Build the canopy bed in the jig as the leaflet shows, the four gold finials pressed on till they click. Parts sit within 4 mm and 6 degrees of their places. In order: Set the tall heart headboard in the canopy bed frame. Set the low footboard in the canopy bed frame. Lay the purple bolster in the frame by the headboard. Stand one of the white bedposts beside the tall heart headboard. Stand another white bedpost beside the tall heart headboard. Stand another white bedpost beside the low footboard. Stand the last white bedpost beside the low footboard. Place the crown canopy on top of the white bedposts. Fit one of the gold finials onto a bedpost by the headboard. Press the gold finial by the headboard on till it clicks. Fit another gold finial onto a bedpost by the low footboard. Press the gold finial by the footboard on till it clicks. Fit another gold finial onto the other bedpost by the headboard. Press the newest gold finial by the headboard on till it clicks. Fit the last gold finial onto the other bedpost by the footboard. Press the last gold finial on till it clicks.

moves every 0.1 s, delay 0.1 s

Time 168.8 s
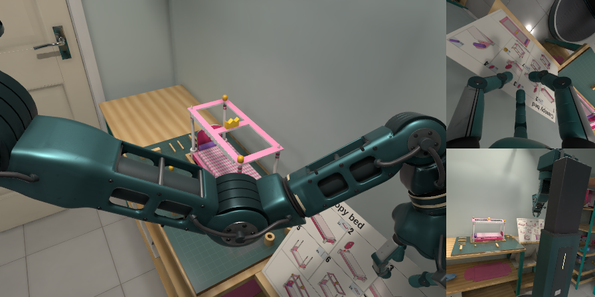C538 R578616322500600501434499575034t500475653i522513653m478513653e508589329

hold
hold
hold
Rt500505500i499500501m501500501
Rt500522500i499499504m501499504
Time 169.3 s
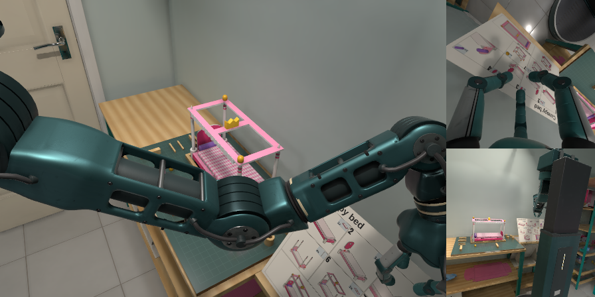C538 R578616319500600501435499576034t500475653i522513653m478513653e508588328

Rt500542494i496498508m504497508
Rt500548486i496497508m505497508
Rt500540483i494496505m506496505
hold
hold
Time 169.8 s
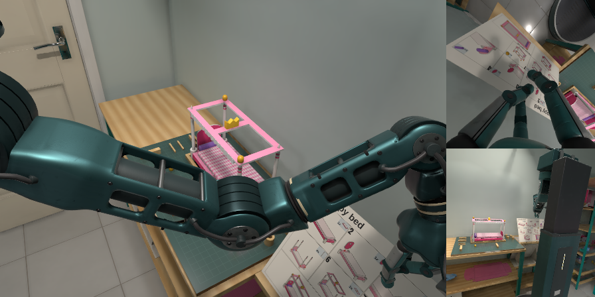C538 R578616320500600501435500576030t500524643i520512662m480511662e508588328

R500500499t500504496
hold
R497502507501497500500
R494504518501493501500
R490507530502488502500
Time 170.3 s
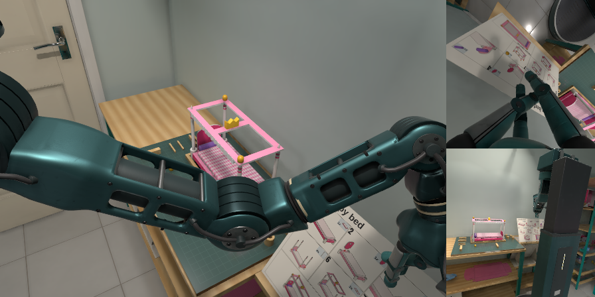C538 R577616321500600501433499574031t500535635i516509662m484509662e507590329

R486509540503484502500
R484511546503482502500
R483512549503480503500
R482512550503480503500
R482511550503480503500
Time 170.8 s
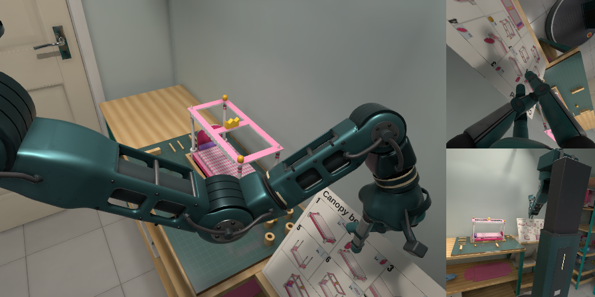C538 R570621342495600505415493552031t500535635i516509662m484509662e502596337

R483512550502480504500
R483512550502479504500
R483512550502479504500
R483512550502480504500
R482511550502480504500
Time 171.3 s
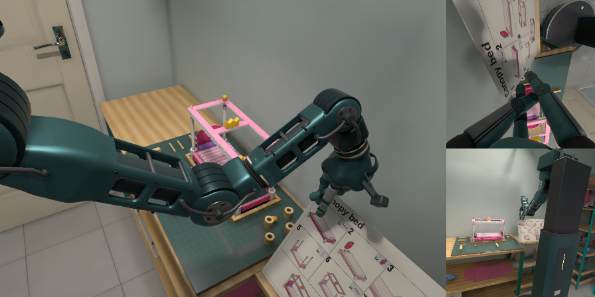C538 R560628370486599505402485514031t500535635i516509662m484509662e497598348

R483511550502480503500
R483513550501480503500
R483516548500481504500
R486522541500483504500
R490528533501485502500
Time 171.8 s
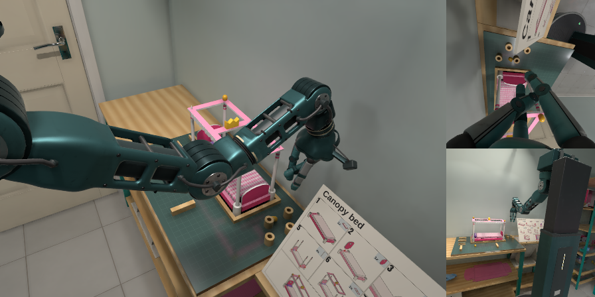C538 R550635398478597498405478477031t500535635i516509662m484509662e494594360

R493532520501490501500
R497532508501494500500
R499530502501497500500
R500526500501498500500
R501520500
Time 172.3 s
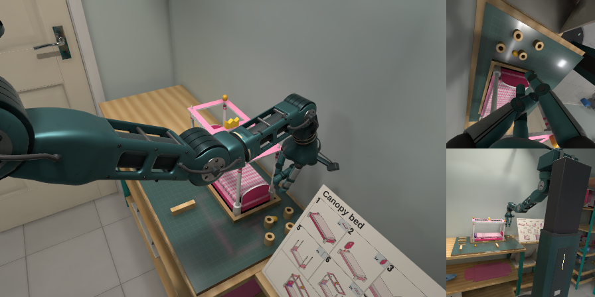C538 R547653408475597494412475460031t500535635i516509662m484509662e492592365

R501516500500499499500
R500510500
hold
hold
hold
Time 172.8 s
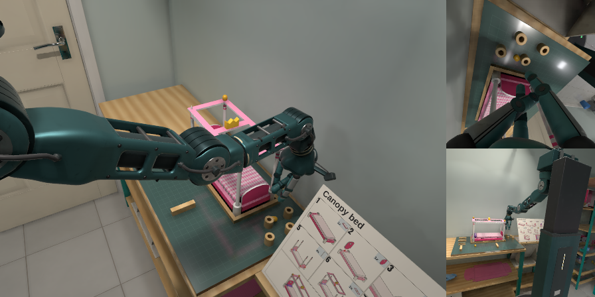C538 R547659408476597494412476458031t500535635i516509662m484509662e492592365

R500503500
R500510500e501509500
R500517500e500518500
R500523500e501521500
R501524500e501519500
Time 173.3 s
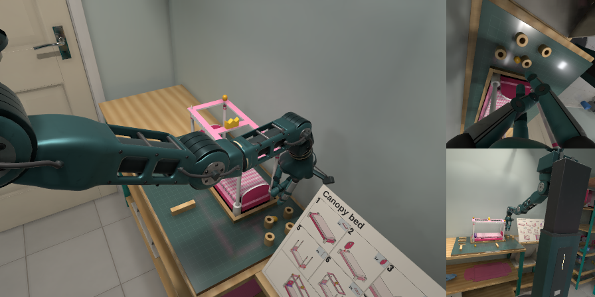C538 R547665408476597494412476459031t500535635i516509662m484509662e492598365

R501522500e501519500
R500520500e500520500
R500519500e500521500
R500518500e500522499
R500512500e499521499
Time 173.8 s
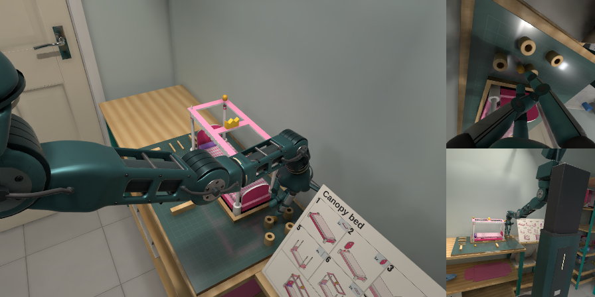C538 R547676408476597494412476459031t500535635i516509662m484509662e493607365

R500505500
hold
hold
hold
hold
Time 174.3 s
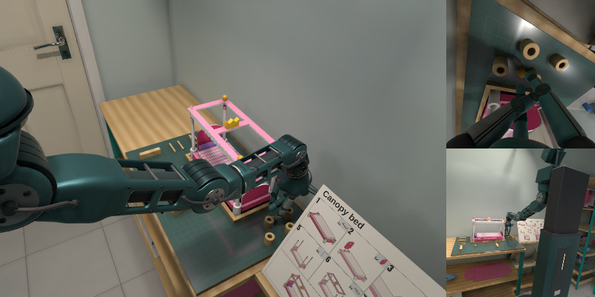C538 R547679408476597494412476459031t500535635i516509662m484509662e492612365

R500500500501502499500
R499500499501504498500
R499499499502503496500
R499498499503501494500
R498498499502500494500
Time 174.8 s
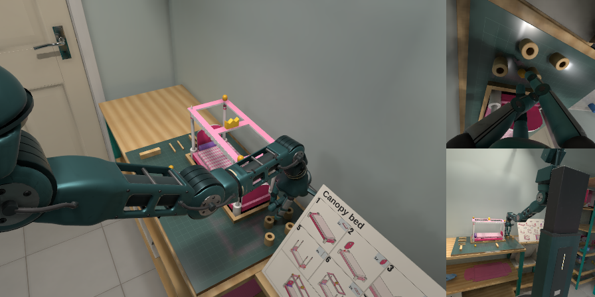C538 R547678408481598498410481461031t500535635i516509662m484509662e488619362

R499499499501499496500
R500499500501498497500
R500500500501497499500
hold
R500500500500499500500
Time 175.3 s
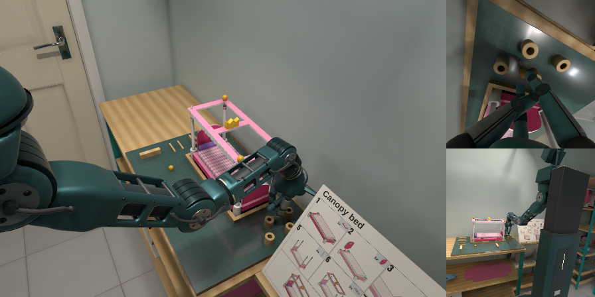C538 R547678407486599500410487458031t500535635i516509662m484509662e486622361

hold
R500500500
hold
hold
R501507499
R501514499
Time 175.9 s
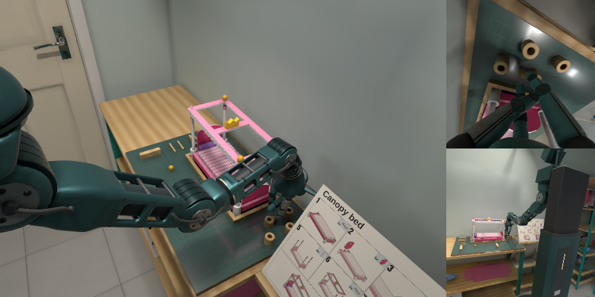C538 R547678407487599500410488458031t500535635i516509662m484509662e486622361

R500514499
R500510500500500499500
R500507500
R500505500
R500503499m499501500
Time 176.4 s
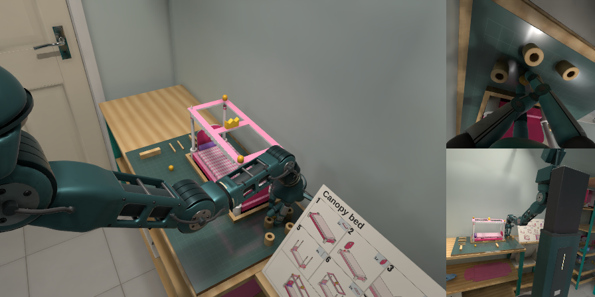C538 R547684407487599499410488458031t500535635i516509662m484509662e486623360

R500502499m500500499
Rm499500500
Rm501499499
hold
R499497500m502499499e500496500
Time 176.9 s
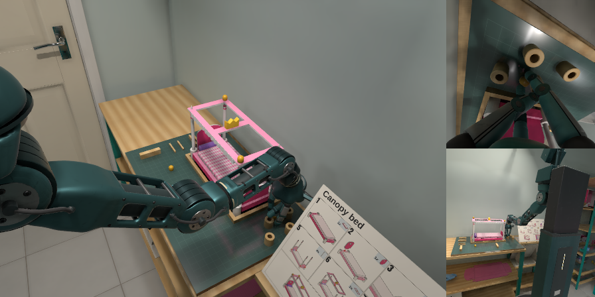C538 R547684407487599500410488458032t500535635i516509662m483510662e486623360

R500489500m503498500e500488500
R500480500m502499500e500482500
R500474500m501500500e500479499
R500473500e500479500
R500477500e500480500
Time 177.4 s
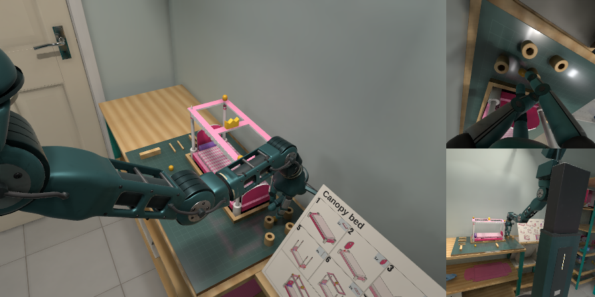C538 R547674407487599499410488458030t500535635i516509662m485508661e486613360

R500481500e500480500
R500482500e500479500
R500484500e501479500
R500490500e501484500
hold
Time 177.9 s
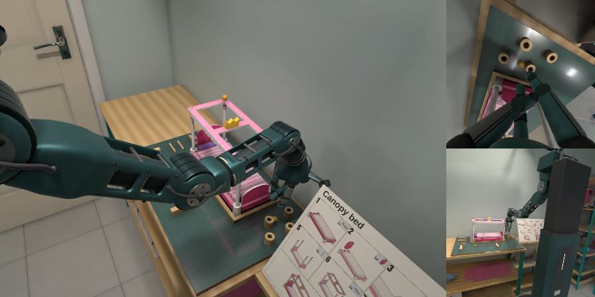C538 R547665407487599499410488458031t500535635i516509662m485509661e486604360

hold
hold
hold
R500498500
R500490500
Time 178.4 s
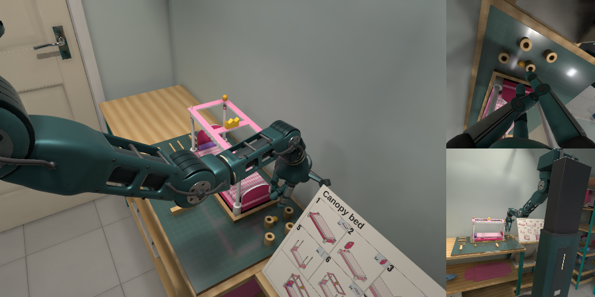C538 R547665407487599499410488458031t500535635i516509662m485509661e486603360

R500480500500501500500
R500468500500502500500
R500458500500502500500
R500451500500502501500
R499447500500503501500
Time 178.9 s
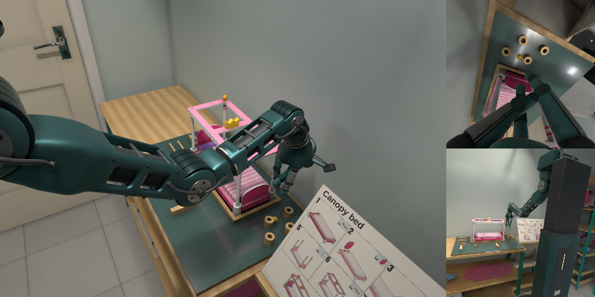C538 R547646407487599500409488460031t500535635i516509662m485509661e487601361

R495446501501505500500
R488450502502506499500
R476459504504510498500
R463470506506513498500
R455483507508514497500
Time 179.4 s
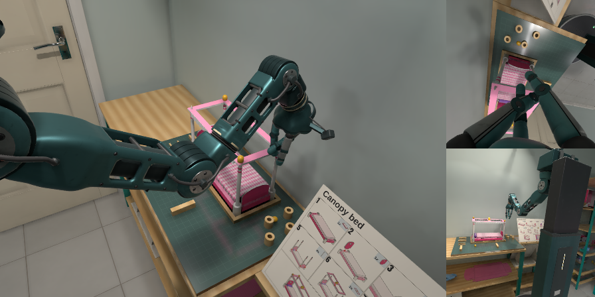C538 R539623408491599507404493473031t500535635i516509662m485509661e486600364

R452494508508515496500
R452499508507515495500
R452501508507515495500
R451502508507515494500
R451503508506515494500
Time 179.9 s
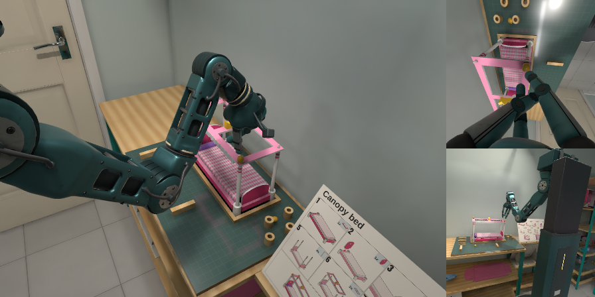C538 R511619413507597525400507503031t500535635i516509662m485509661e464614364

R451509508505515494500
R453518508504515496500
R463531507501511500500
R476543505497507503500
R489550503495503506500
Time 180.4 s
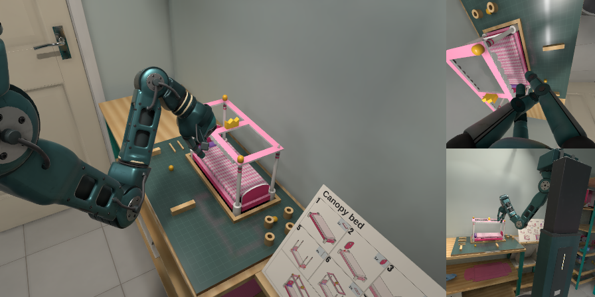C538 R490633417518595526404511527031t500535635i516509662m485509661e447622359

R498553501495500509500
R501552500495499510500
R501551500494499509500
R500547500495499508500
R500543501496500508500
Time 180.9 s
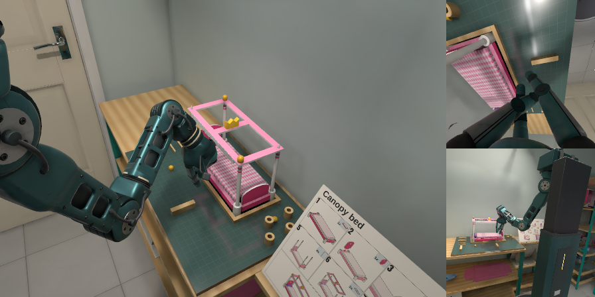C538 R489659417503599516403499526031t500535635i516509662m485509661e447624355

R501537501496500507500
R501532500497499506500
R501528500498499504500
R500523500498500503500
R500518500498500502500
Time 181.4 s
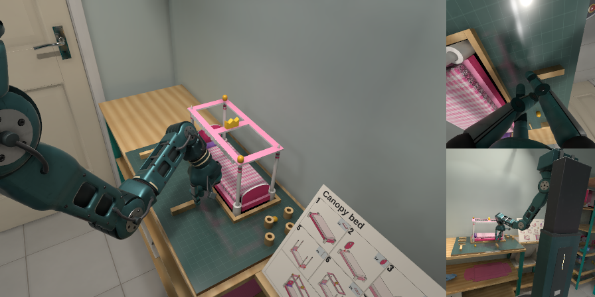C538 R489678417492599509404489525031t500535635i516509662m485509661e449623356

R500513500499500502500
R500507500
hold
hold
hold
R500503500
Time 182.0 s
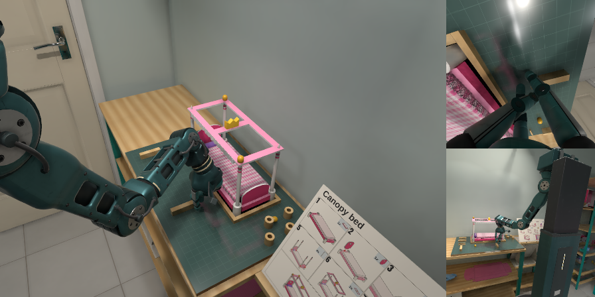C538 R489682417489599508404487526031t500535635i516509662m485509661e450623357

R499507500
R497506501
R495504501
R495501501
R495500501
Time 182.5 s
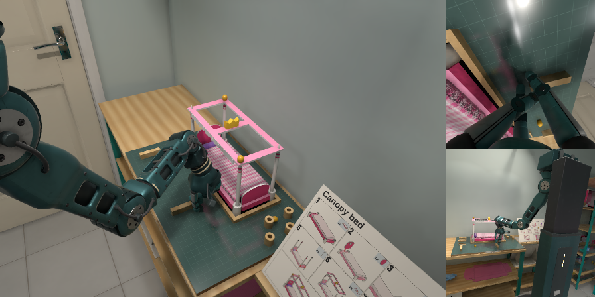C538 R487685418489599508404488525031t500535635i516509662m485509661e449623357

R495500502
R496500501
hold
R499499500
R500495500
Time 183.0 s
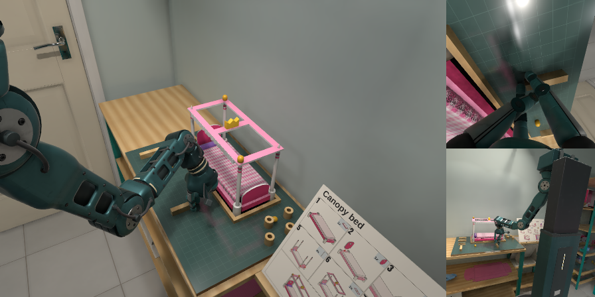C538 R485685418489599508404488525031t500535635i516509662m485509661e449623357

R501490500
R502485500
R501482500
R500483500
R500486500
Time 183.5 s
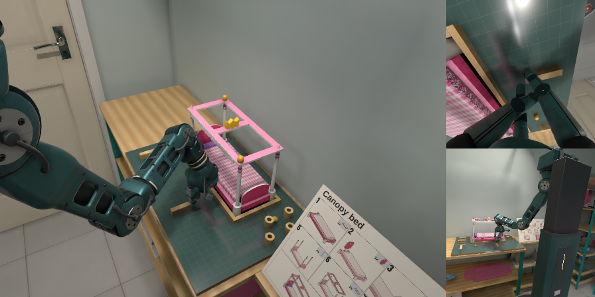C538 R486679418489599508404488526031t500535635i516509662m485509661e449623357

R500492500
hold
hold
R506495493500498500500
R512489485501495499500
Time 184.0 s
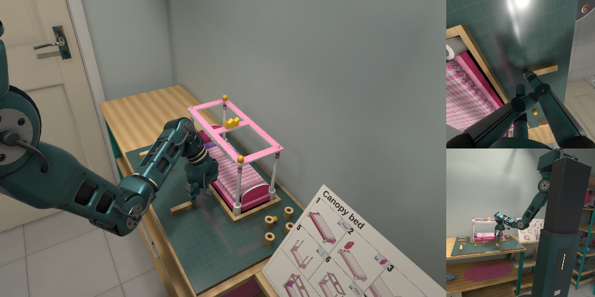C538 R486675418489599508404488525031t500535635i516509662m485509661e449623357

R519483477501493499500
R524479470500492499500
R527476467501490499500
R529475466501489499500
R532473470500489499500
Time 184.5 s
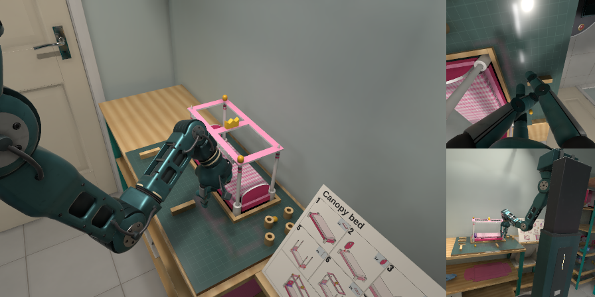C538 R498664403490599509401489509031t500535635i516509662m485509661e452626347

R535472477500489501500
R540473493499488503500
R544475507497488505500
R545475514496488505500
R543476516497489505500
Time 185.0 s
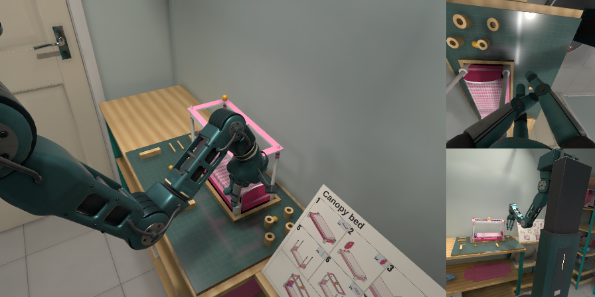C538 R519649397483598503402484488031t500535635i516509662m485509661e471616355

R538477515497490505500
R534479513497491504500
R531482511498492503500
R528484510498493502500
R523487509499494502500
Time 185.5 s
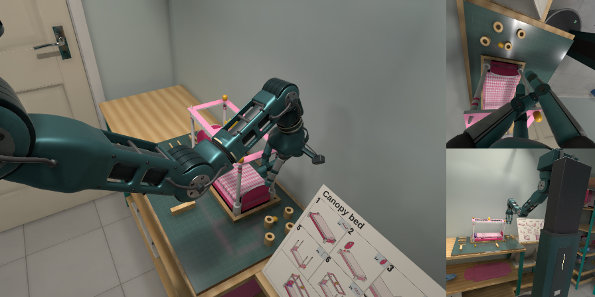C538 R539638404474596493408474472031t500535635i516509662m485509661e489595365

R519489508499494502500
R513492505499495501500
R508494503499495500500
hold
R501499501
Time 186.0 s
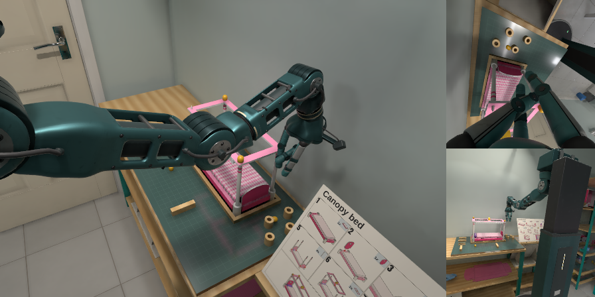C538 R547633407473595488412470463031t500535635i516509662m485509661e495584368

hold
hold
hold
R500503500e500505499
R500509500e500510499
R500514500e500515499
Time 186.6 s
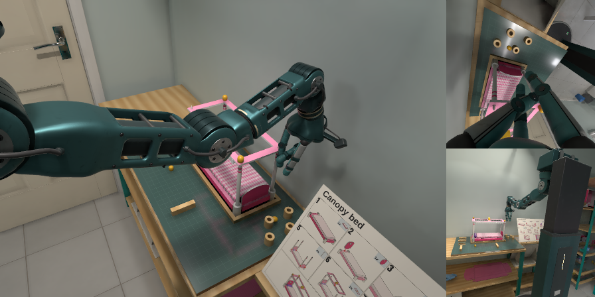C538 R547634407473596488412471463031t500535635i516509662m485509661e495586368

R500519500e500519499
R500524500e500522499
R500528500e499524499
R500526500e499524499
R500524500e500523499
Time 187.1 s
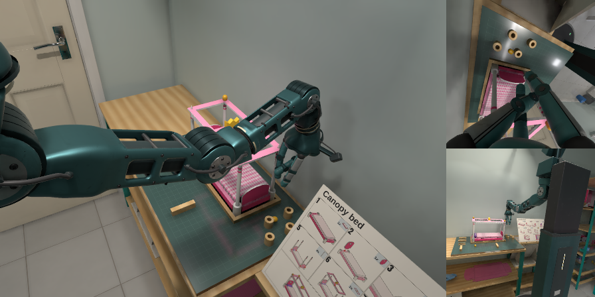C538 R547647407473596488412470463031t500535635i516509662m485509661e495598368

R500521500e500522499
R500521500e500522499
R500520500e500522499
R500522500e500522499
R500522500e500522499
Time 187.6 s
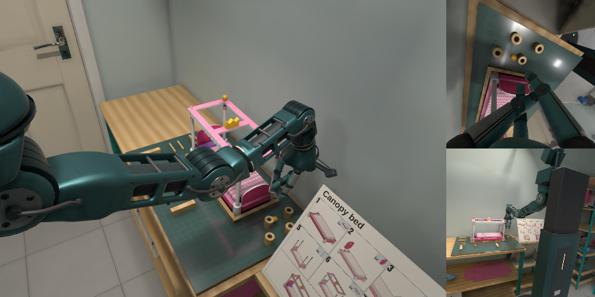C538 R547658407473596488412470463031t500535635i516509662m485509661e495608368

R500522500e500522499
R500521500e500522500
R500521500e500522500
R500521500e500522500
R500520500e500522500
